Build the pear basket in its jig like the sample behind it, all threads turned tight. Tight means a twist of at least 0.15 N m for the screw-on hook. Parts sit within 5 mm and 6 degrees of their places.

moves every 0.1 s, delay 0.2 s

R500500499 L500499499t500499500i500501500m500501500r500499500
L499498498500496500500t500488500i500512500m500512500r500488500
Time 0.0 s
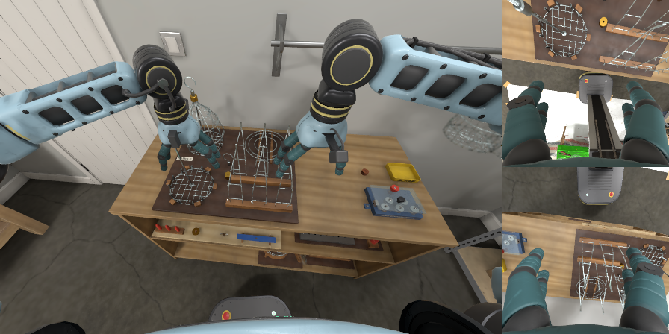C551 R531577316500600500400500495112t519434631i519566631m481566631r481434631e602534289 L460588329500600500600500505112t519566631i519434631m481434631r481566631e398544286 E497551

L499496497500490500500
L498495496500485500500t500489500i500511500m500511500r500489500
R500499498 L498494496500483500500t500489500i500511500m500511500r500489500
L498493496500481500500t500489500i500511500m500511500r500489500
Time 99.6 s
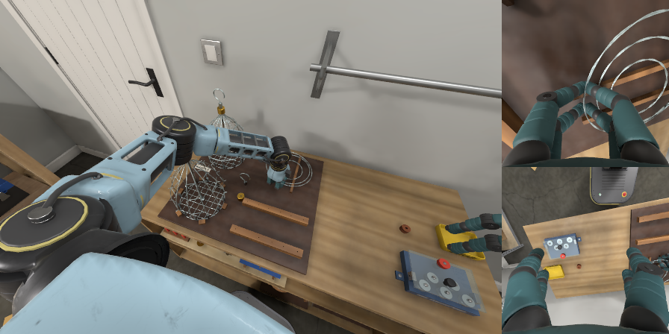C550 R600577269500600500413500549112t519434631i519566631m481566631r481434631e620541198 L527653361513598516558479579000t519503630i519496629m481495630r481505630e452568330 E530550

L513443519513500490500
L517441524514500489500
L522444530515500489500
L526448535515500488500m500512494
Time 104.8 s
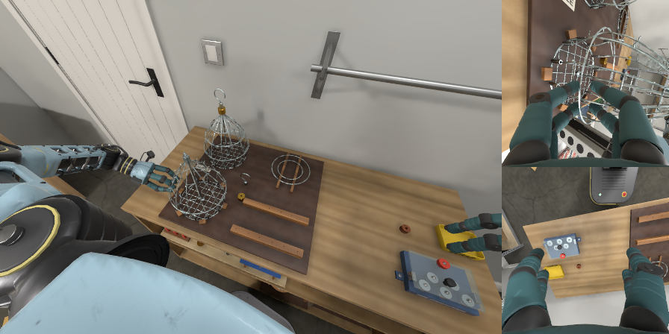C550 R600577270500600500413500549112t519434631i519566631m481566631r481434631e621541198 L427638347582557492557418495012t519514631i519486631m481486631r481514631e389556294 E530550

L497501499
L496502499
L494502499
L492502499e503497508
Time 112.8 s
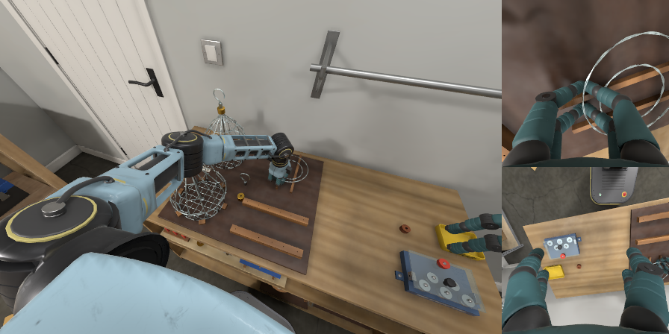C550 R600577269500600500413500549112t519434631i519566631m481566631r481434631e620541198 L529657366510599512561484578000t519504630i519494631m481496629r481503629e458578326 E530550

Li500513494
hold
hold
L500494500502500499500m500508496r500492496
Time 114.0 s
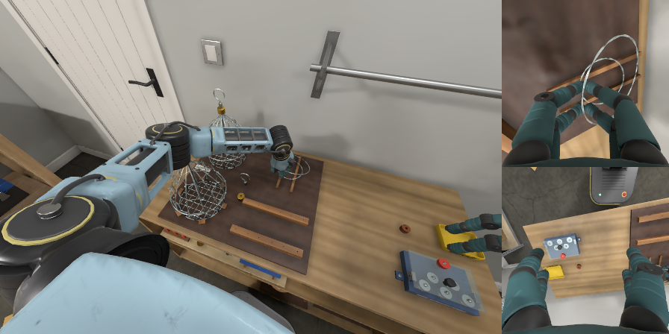C550 R600577269500600500413500549112t519434631i519566631m481566631r481434631e620541198 L534637372525591532556459572000t519506630i519493630m481492630r481506630e449573329 E530550

L529453537518500486500m500502499r500498499e508488503
L526451533515500487500e510486504
L517447523512501490500e503485504
L500444503507507495500
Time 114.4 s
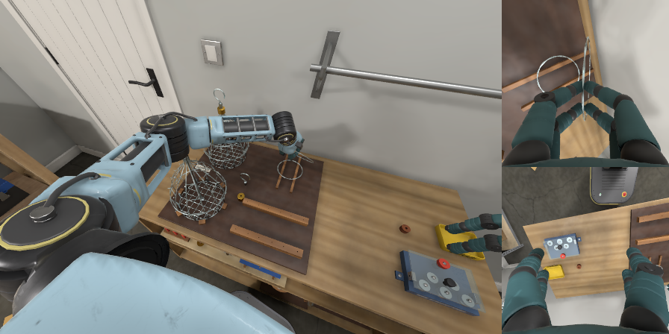C550 R600577269500600500413500549112t519434631i519566631m481566631r481434631e620541198 L543623383537580547549440563000t519506630i519493630m481492630r481506629e451568330 E530550

L482446484503514499500m500501500r500499500
L468453468500521503500t500497499i500504498m500503499r500497499
L460460460498525504500t500495498i500508497m500508497r500492497
L457465456497527505500t500494497i500509496m500510496r500491496
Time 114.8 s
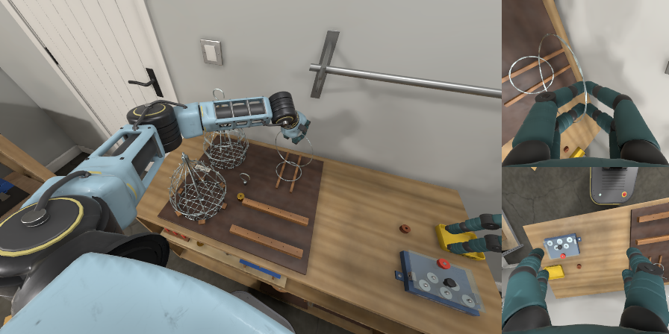C550 R600577269500600500413500549112t519434631i519566631m481566631r481434631e620541198 L540605381545576547554435553000t519504630i519496629m481494629r481505629e442561331 E530550

L456469454497528506500
L455471453497529506500r500491496
L454474452497529507500t500493497i500510496
L454478451496530507500t500491496i500511495m500511495r500490495
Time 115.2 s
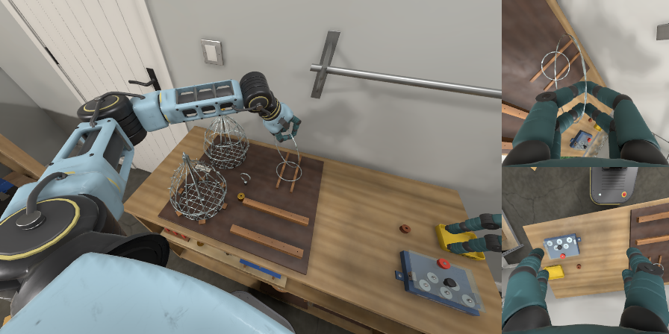C550 R600577269500600500413500549112t519434631i519566631m481566631r481434631e621541198 L526593366553580530572440534000t519505630i519495630m481494630r481505629e424556327 E530550

L453481450496530507500t500491496r500489495
L450485453496530506500t500491496
L445488457496527506500
L440491467497523505500
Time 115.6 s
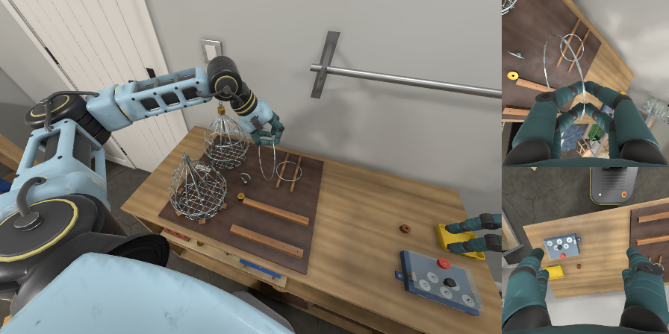C550 R600577269500600500413500549112t519434631i519566631m481566631r481434631e621541198 L511587349553584510584446510000t519505630i519494630m481493630r481505630e410553319 E530550

L435493476497517504500t500494498i500508497m500506497r500494497
L432496488498511502500t500497499i500503499m500500499r500500499
L430498497498506501500t500498499i500503499m500503499r500498499
L429501503t500494497i500509495m500509496r500492496
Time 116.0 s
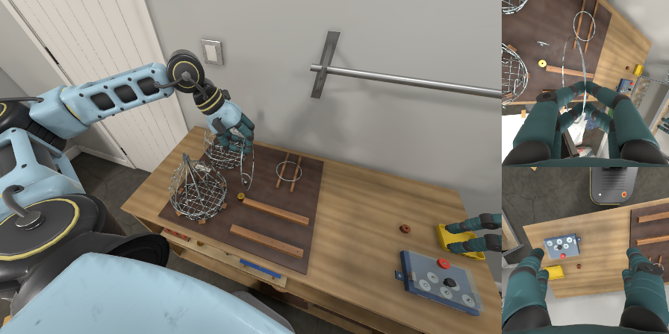C550 R600577269500600500413500549112t519434631i519566631m481566631r481434631e621541198 L487584340550586497586449492000t519503630i519496630m481493630r481505630e396549306 E530550

L429503505t500494497i500509495m500511495r500489495e475495454
L429507506499501501500e481496457
L430511506499501499500i500512494m500511495e485497460
L431519506498501494500e488497462
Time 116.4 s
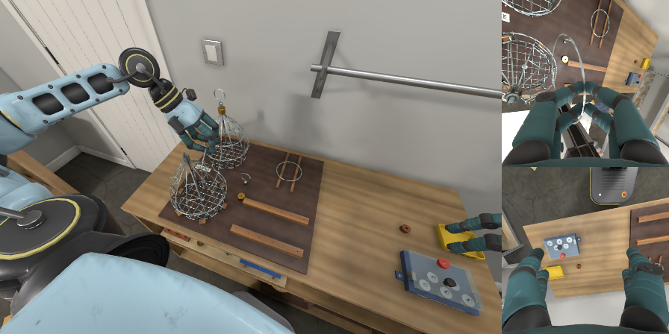C550 R600577270500600500413500549112t519434631i519566631m481566631r481434631e621541198 L467585342550586495586449491000t519504630i519494630m481493630r481505629e387547289 E530550

L434527506498500487500i500511495e491500466
L439537506497500481500e493504472
L447545505498500478500r500491496
L458548504498500481500i500512494
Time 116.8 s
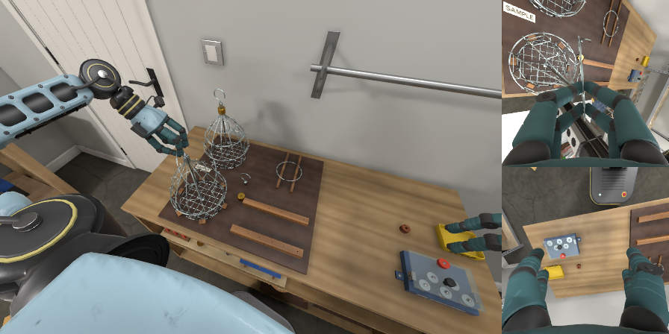C550 R600577270500600500413500549112t519434631i519566631m481566631r481434631e621541198 L443594345564577492576436492000t519504630i519494631m481495630r481502629e383547277 E530550

L469547502499500485500
L480540501499500491500
L488534500500500495500
L494529499500499497500
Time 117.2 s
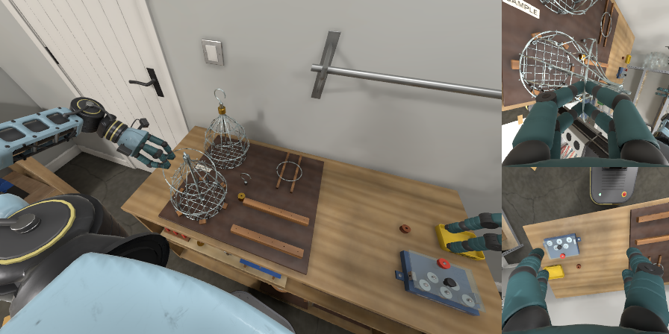C550 R601577270500600500413500549112t519434631i519566631m481566631r481434631e621541198 L433608346576565491564424493000t519504630i519494630m481493631r481504630e384549278 E530550

L497528499500499498500
L498525498
L500521499
L500513499t500497498i500506497m500507497r500495498
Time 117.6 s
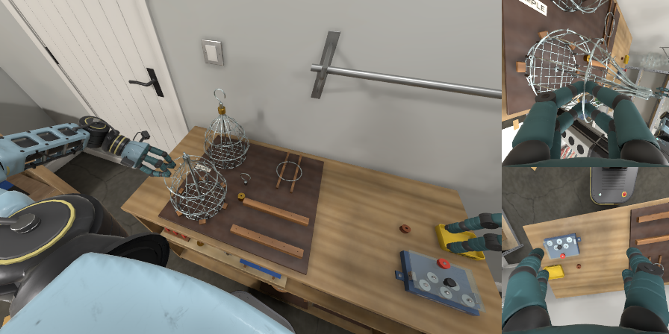C550 R600577270500600500413500549112t519434631i519566631m481566631r481434631e621541198 L432618346578562491561421494000t519504630i519495630m481493630r481504630e384551282 E530550

Lt500504500i500498500m500499499r500504500
Lt500510500i500491501m500489502r500513502
Li500491501m500489502r500513502
hold
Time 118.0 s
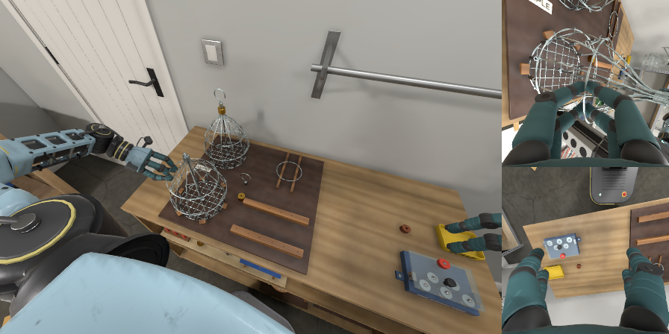C550 R600577270500600500413500549112t519434631i519566631m481566631r481434631e621541198 L432622346578562491562421494000t519509631i519492630m481492630r481507630e385551283 E530550

hold
Li500499500
hold
L499500499m500501500r500499500
